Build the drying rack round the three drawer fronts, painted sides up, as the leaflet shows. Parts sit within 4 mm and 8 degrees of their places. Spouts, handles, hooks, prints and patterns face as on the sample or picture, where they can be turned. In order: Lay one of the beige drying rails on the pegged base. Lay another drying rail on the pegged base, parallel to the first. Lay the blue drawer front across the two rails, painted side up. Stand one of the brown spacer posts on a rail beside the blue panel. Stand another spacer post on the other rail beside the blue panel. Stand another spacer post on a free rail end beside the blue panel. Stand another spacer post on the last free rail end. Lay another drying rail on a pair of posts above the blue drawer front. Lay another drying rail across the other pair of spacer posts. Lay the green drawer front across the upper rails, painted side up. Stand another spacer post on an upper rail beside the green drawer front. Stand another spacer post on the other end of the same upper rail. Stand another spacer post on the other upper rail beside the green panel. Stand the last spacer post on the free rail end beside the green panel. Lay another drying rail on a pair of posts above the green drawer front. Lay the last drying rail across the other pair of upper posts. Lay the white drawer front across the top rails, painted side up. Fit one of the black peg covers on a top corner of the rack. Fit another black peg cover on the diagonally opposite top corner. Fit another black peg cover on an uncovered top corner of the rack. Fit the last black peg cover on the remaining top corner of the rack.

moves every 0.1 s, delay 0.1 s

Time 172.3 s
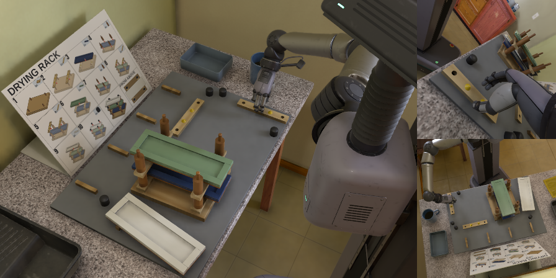C549 R544752503500600500453500412037t512514604i520564605m505564606r492534556e600680477

R500516500
R500511500
hold
hold
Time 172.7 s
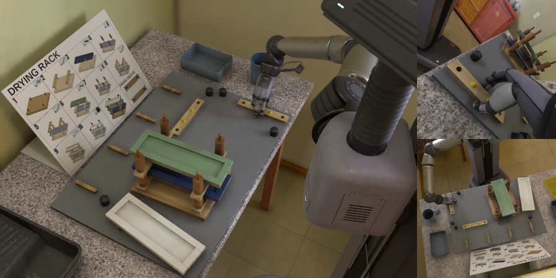C549 R545757503500600500453500412037t512514604i520564605m505564606r492534556e598681477

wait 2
Rt500505500i500495500m500494500
hold
Rt500505500i500495500m500494500
Rt500504500i500495500m500494500
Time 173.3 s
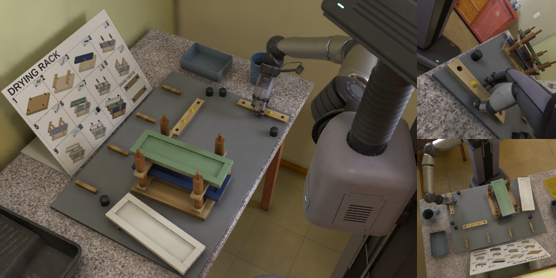C549 R545757503500600500453500412030t512517604i520560605m505560606r492534556e598681477

Rt500504500i500495500m500494499
Rt500499500i500495500m500499499
Rt500505499i500498499m500497498
Rt501515496i499495498m500493497r500500498
